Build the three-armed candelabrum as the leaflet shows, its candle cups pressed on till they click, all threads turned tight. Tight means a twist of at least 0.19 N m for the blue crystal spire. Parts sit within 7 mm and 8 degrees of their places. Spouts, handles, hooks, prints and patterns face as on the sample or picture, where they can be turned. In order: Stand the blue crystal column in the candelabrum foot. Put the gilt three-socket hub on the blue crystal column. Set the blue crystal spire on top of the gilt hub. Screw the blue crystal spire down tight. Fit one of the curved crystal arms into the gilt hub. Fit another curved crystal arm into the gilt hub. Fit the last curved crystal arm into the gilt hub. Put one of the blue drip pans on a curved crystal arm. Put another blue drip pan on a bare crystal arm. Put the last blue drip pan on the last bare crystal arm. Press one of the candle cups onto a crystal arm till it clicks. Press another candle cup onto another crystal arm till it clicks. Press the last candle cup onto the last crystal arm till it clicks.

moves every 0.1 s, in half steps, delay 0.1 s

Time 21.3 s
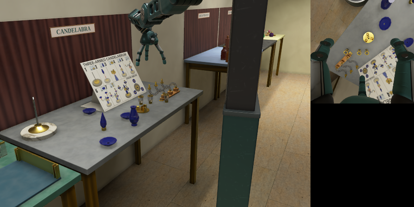C520 R491575617500600500404500530148t500416653i573542653m427542653e496512560

hold
R496508500502504500500t500506500i495497500m505497500
R488520499506508501500t500512500i490494500m510494500
R480540500513512505500t500511500i490494500m510494500
R472564503519514508500t500508500i491495500m509495500
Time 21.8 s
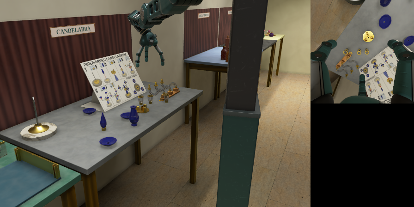C520 R489579617499600504406497534130t500427653i563537653m437537653e496515559

R466580505525522512500t500506500i491495500m509495500
R464586503527532513500t500505500i491495500m509495500
R465578495522544518500t500506500i491495500m509495500
R466564485512552519500t500507500i491495500m509495500
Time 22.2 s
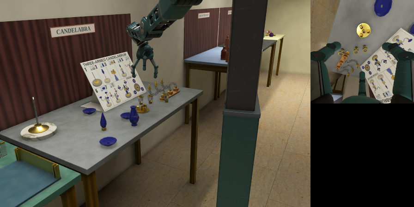C520 R482596618493597522417482552109t500434653i553530653m447530653e496528553

R467552475506556522500t500508500i490494500m510494500
R470548465502558520500t500508500i490494500m510494500
R472548459496558520500t500508500i490494500m510494500
R472542459492558519500t500508500i490494500m510494500
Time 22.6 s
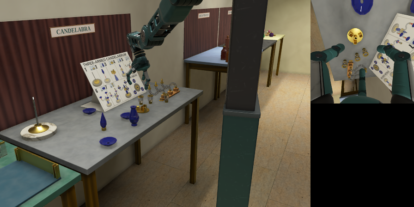C520 R475606611489596528447471580084t500445653i541524653m459524653e497535549

R474532458487556515500t500508500i489494500m511494500
R476526458483556512500t500510500i490494500m510494500
R476520458479556510500t500512500i495497500m505497500
R476514458476558506500t500512500i497498500m503498500
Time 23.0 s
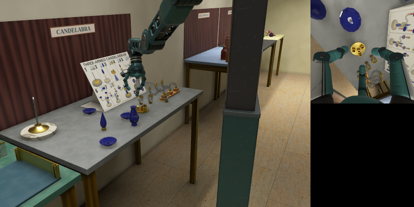C520 R470612603491597521486478597058t500457653i530517653m470517653e497538548

R476510456476558502500t500502499i497498499m503498499
R474508454478556500500t500510497i485492495m515492495
R475506452478556498500t500504500i499500500m501500500
R477502450480558496500
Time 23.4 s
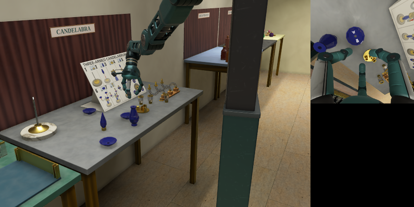C520 R464614593497600508526494596038t500467651i521512651m479512651e496539547

R483500447483560496500t500501501
R490498443485560493500t500501500
R504496435489558495500
R519494428493556495500
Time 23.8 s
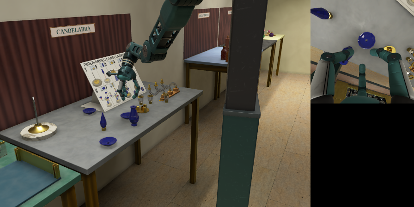C520 R462613581501600498563501577047t500467652i527516653m473516653e500552536

R533508424498546498500
R544530433504532502500
R540550454506520503500
R522556480504514502500
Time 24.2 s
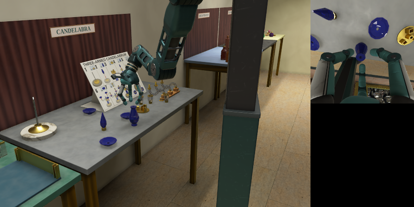C520 R470619568500600499581500559048t500467652i527516653m473516653e509566518

R506544497502510500500
R500528504502508500500
R500514502
hold
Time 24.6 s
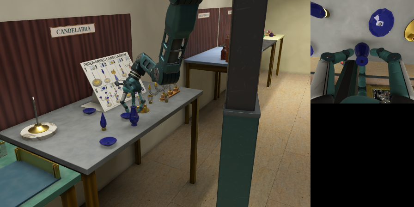C520 R470625568500600500584500554048t500467652i527516653m473516653e510567516

hold
hold
hold
R498496502
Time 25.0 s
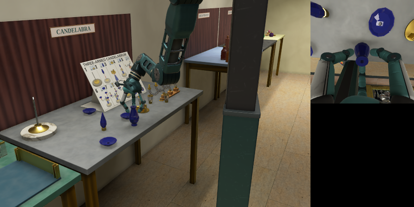C520 R470625567500600500584500554048t500467652i527516653m473516653e510567516

R498482500e500482502
R500464500e500464502
R500452500e500454500
R502452500e500456500
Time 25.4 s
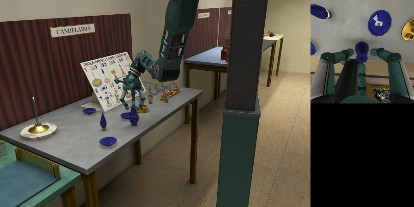C520 R470619568500600500584500554048t500467652i527516653m473516653e510562516

R500460500e500456500
R500474500e500466500
hold
hold
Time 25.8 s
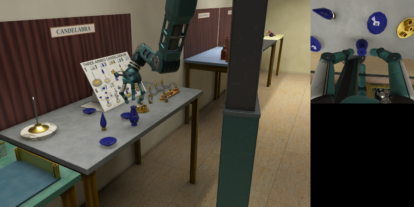C520 R470613568500600500584500554048t500467652i527516653m473516653e510555516

hold
hold
hold
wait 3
R500518498t500505500i495497500m505497500
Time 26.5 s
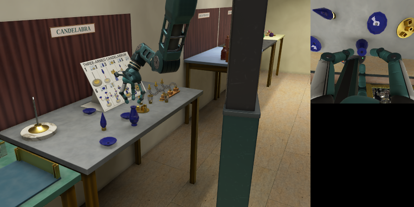C520 R470613568500600500584500554048t500467652i527516653m473516653e510555516

R500534498
R500544498t500505500i495497500m505497500
R500542500t500505500i495497500m505497500
R500532500t500505500i495497500m505497500
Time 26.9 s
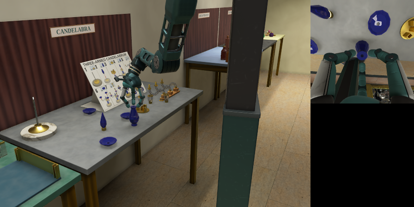C520 R470621567500600500584500554034t500474652i522513653m478513653e510555516

R500520500t500505500i495497500m505497500
Rt500505500i495497500m505497500
R500502500t500505500i495497500m505497500
Rt500505500i495497499m505497499
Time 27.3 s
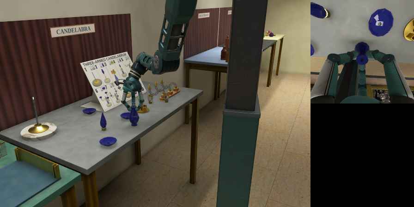C520 R470624567500600500584500554023t500480653i517510653m483510653e510555517

Rt500504499i494496497m506496497
Rt500511494i485491491m515491491
Rt500517491i477487485m523487485
Rt500518490i476486484m524486484
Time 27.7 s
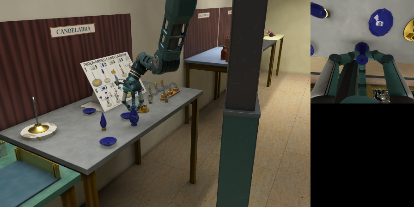C520 R470624567500600500584500554019t500482652i515509652m485509652e510555517

hold
hold
hold
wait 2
R500496500
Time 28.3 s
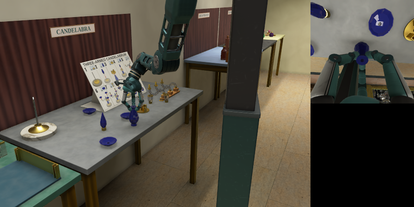C520 R470624567500600500584500554018t500482651i515509652m485509652e510555517

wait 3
R500488498
R497476494
R492462477500498500500
R483454453498496500500
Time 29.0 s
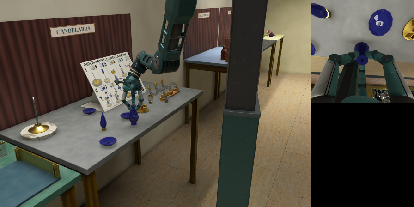C520 R470621567500600500584500554018t500482651i515509652m485509652e510556515

R470450418500492500500
R459452391500490500500
R454458374500490500500
R454462374500490500500
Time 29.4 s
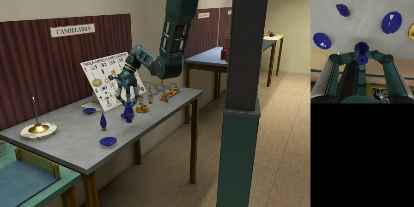C520 R463611549500600500581500559018t500482651i515509652m485509652e512560501

R454464372498490500500
R454464376498490502500
R452466376498490502500
R452466374498490500500
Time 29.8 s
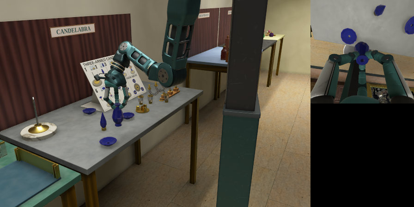C520 R454604523500600500576500565018t500482651i515509652m485509652e515563490

R452466374498490500500
R452466374498490502500
R452466374498492502500
R452464374500492500500
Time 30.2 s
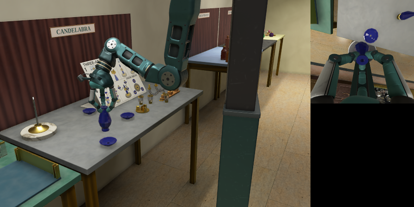C520 R444598497500600500571500570018t500482651i515509652m485509652e514563486

R452464374500490500500
R452464374498490502500
R452464374498490502500
R452464374498490500500
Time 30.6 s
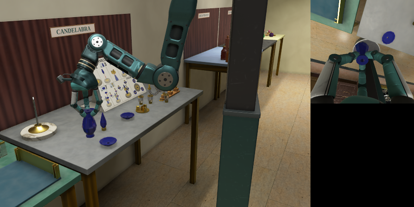C520 R435591471500600501567499575018t500482651i515509652m485509652e504561482

R452464374498490500500
R452464374498490502500
R452464374498490502500
R452464374498490500500
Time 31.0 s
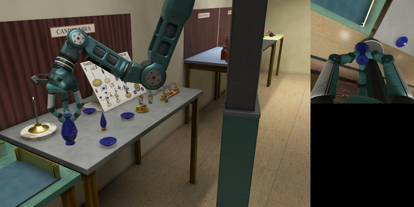C520 R425584445500600501561499579018t500483651i515509652m485509652e490556472

R452464374498490500500
R454464378498490502500
R459466387500492502500
R465470403500492502500
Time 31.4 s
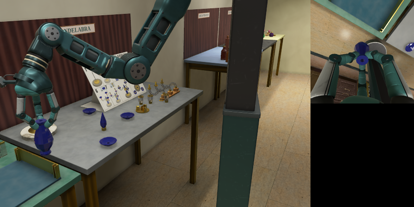C520 R415577419500600500555499583018t500483651i515509652m485509652e477545458

R471476424498494502500
R479482446498496500500i476487485m524488485
R487488469498498500500i476487485m524488485
R492492485i476487485m524488485
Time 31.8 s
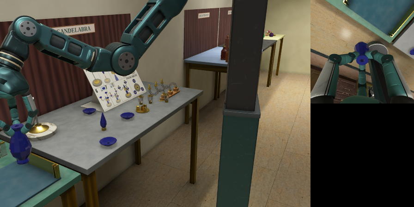C520 R410573404501600501552499585018t500483651i515509652m485509652e471538450

Ri476488485m524488485
Ri476488485m524488485
Ri476488485m524488485
Ri476488485m524488485
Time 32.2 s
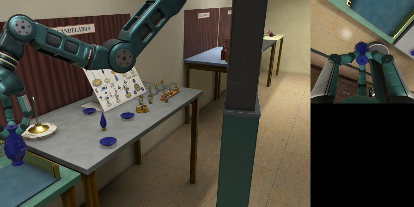C520 R409573403500600500552500585018t500483651i515509652m485509652e471537450

Ri476488485m524488485
Ri476488485m524488485
Ri476488485m524488485
Ri476488485m524488485
Ri476488485m524488485
Ri476488485m524488485
R500498502i476488485m524488485
Ri476488485m524488485
Ri476488485m524488485 B499500496
Ri476488485m524488485 B497500485
Ri476488485m524488485 B494500468
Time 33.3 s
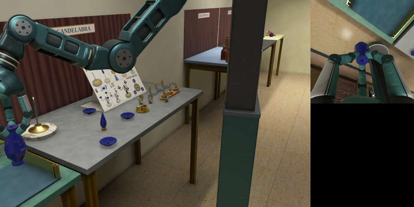C520 R409573404500600500553500585018t500483651i515509652m485509652e471537451

Ri476488485m524488485 B492500451
R502496504i476488485m524488485 B489501438
R501496506i476488484m524488484 B488501430
Ri476488484m524488484 B487501428
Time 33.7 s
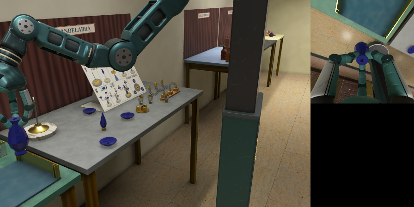C520 R403573423500600500564500577018t500483651i515509652m485509652e472537462

Rt500516492i476488485m524488485 B487501430
Ri476488485m524488485 B488501435
Ri476488485m524488485 B490501445
Ri476488485m524489485 B493500459
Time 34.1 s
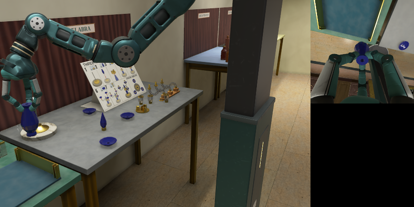C520 R400573450500600500578500563018t500482651i515509652m485509652e475537474

R500498498i476488485m524489485 B496500476
Ri476488485m524489485 B501500490
R500498496i476488485m524489485 B509500494
Ri476488485m524489485 B521500490
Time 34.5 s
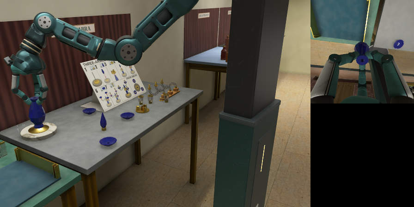C520 R400573458500600500582500557018t500482651i515509652m485509652e475537477

Ri476488485m524489485 B535500481
Ri476488485m524489485 B547499473
R493502513i475488485m524489485 B556498467
Ri475488485m524489485 B562498463
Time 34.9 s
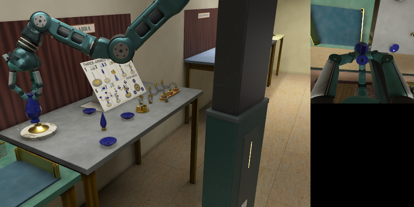C520 R388573476500600500585500553018t500482651i515509652m485509652e463537494

R499498506i475488485m524489485 B566498463
Ri475488484m524489485 B568498462
Ri475488484m524489485 B566498463
Ri475488484m524489485 B561498465
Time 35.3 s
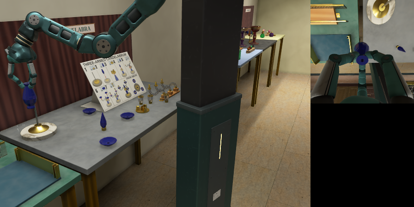C520 R370573514500600500590500543018t500482651i515509652m485509652e446537523

Ri475488484m524489485 B554498469
Ri475488484m524489485 B546499474
Ri475488484m524489485 B534499482
R505494489i475488484m524489485 B521499489
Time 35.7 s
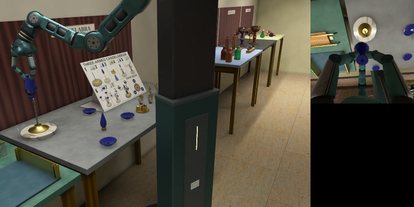C520 R358573545500600499593500535018t500482651i515509652m485509652e436537544

Ri475488484m524489485 B508500495
Ri475488484m524489485
Ri475488484m524489485
Ri475489484m524489485
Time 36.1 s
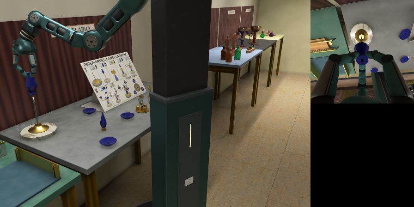C520 R357573549500600500594500534018t500482651i515509652m485509652e435537546

R500498504i475489484m524489485
Ri475489484m524489485
Ri475489484m524489485
Ri475489484m524489485
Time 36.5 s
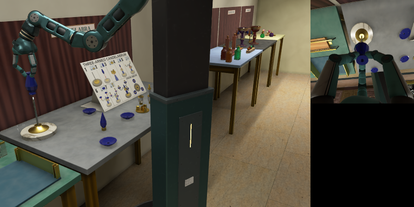C520 R357573549500600500594500534018t500482651i515509652m485509652e435537546

Ri475489484m524489485
Ri475489484m525489485
Ri475489484m525489485
Ri475489484m525489485
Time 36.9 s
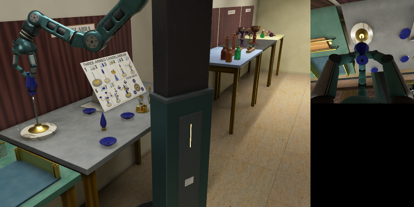C520 R357573548500600500594500534018t500482651i515509652m485509652e435537546

Ri475489484m525489485
Ri475489484m525489485
Ri475489484m525489485
Ri475489484m525489485
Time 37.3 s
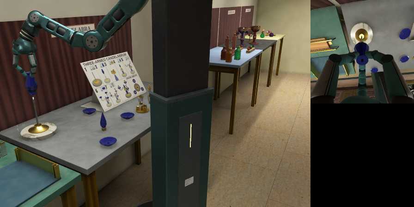C520 R357573549500600500594500534018t500482651i515509652m485509652e435537546

Ri475489484m525489485
Ri475489484m525489485
R500500500i475489484m525489485
R498504498502500498500i475489484m525489485
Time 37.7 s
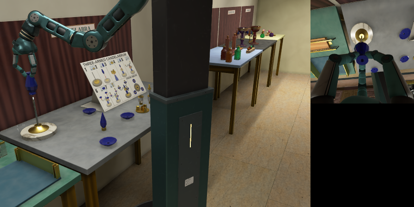C520 R357573549500600500594500534018t500482651i515509652m485509652e435537546

R496508496502500496500i475489484m525490485
R496508496502500496500i475489484m525490485
R498508498i475489484m525490485
R500508500i475489484m525490485
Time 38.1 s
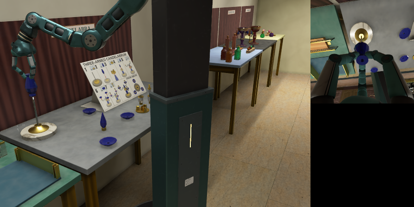C520 R356575548503600501594497534018t500482651i515509652m485509652e434536546

R500510502i475489484m525490485
R502510502i475489484m525490485
R502510500i475489484m525490485
R500508500i475489484m525490485
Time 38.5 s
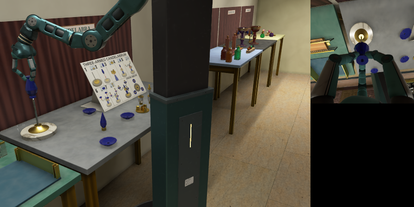C520 R356578548503600501594497534018t500482651i515509652m485509652e434537546

R500508500i475489484m525490485
R500508500i475489484m525490485
R502508500i475489484m525490485
Ri475489484m525490485
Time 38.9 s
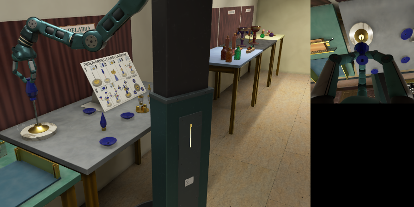C520 R356580548503600501594497534018t500482651i515509652m485509652e435537546

Ri475489484m525490485
Ri475489484m525490485
Ri475489484m525490485
R500506500i475489484m525490485
R500522500i475489484m525490485
R502542500500500498500i475489484m525490485
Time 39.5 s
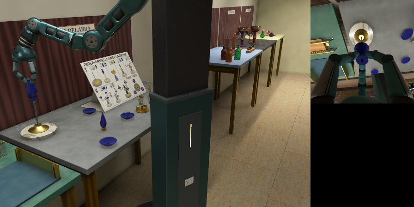C520 R356582548503600501594497534018t500482651i515509652m485509652e435537546

R502558500i475489484m525490485
R502572500i475489484m525490485
R502582500i475489484m525490485
R502580500i475489484m525490485
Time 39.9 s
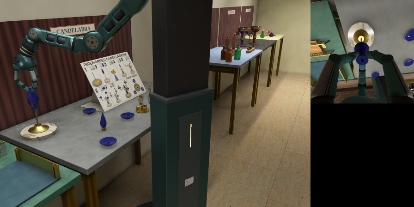C520 R356595548504600501594496534018t500483651i515508652m485509652e436538546

R502570500i475489484m525490485
R502556500i475489484m525490485
R502542500i475489484m525490485
R500526500i475489484m525490485
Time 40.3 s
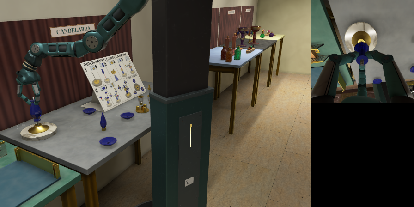C520 R356609548504600501594496534018t500482651i515508652m485509652e434537546

R500514500i475490484m525490485
Ri475490484m525490485
Ri475490484m525490485
Ri475490484m525490485
